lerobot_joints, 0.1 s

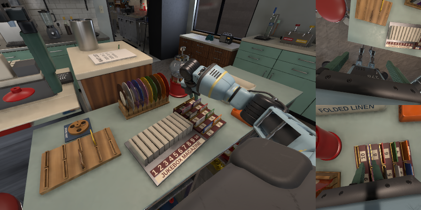R joints 79 52 -49 73 43 -99 86, 566 -546 123, 9 -40 -91, -98 -22 0, 22. L joints 138 16 -69 92 -59 115 -92, 362 48 466, 0 0 -100, 0 -100 0, 110. Torso joints 464. Base. Head -32 38. Camera 149 -46 554, 67 -42 -62, -53 -85 0
{"right_j1.pos": 79.4, "right_j2.pos": 52.2, "right_j3.pos": -49.0, "right_j4.pos": 73.2, "right_j5.pos": 43.3, "right_j6.pos": -99.2, "right_j7.pos": 85.8, "right_grip.pos": 20, "left_j1.pos": 137.9, "left_j2.pos": 16.4, "left_j3.pos": -69.4, "left_j4.pos": 91.6, "left_j5.pos": -58.6, "left_j6.pos": 115.0, "left_j7.pos": -92.5, "left_grip.pos": 100, "t1.pos": 464.2, "forward.pos": 0.0, "left.pos": 0.0, "turn_left.pos": 0.0, "pan.pos": -32.1, "tilt.pos": 38.2}

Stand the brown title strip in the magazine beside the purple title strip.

{"right_j1.pos": 77.5, "right_j2.pos": 50.9, "right_j3.pos": -49.0, "right_j4.pos": 81.6, "right_j5.pos": 43.7, "right_j6.pos": -101.6, "right_j7.pos": 86.8, "right_grip.pos": 20, "left_j1.pos": 137.9, "left_j2.pos": 16.3, "left_j3.pos": -69.4, "left_j4.pos": 91.6, "left_j5.pos": -58.6, "left_j6.pos": 115.0, "left_j7.pos": -92.5, "left_grip.pos": 100, "t1.pos": 464.1, "forward.pos": 0.0, "left.pos": 0.2, "turn_left.pos": 0.0, "pan.pos": -32.0, "tilt.pos": 38.2}
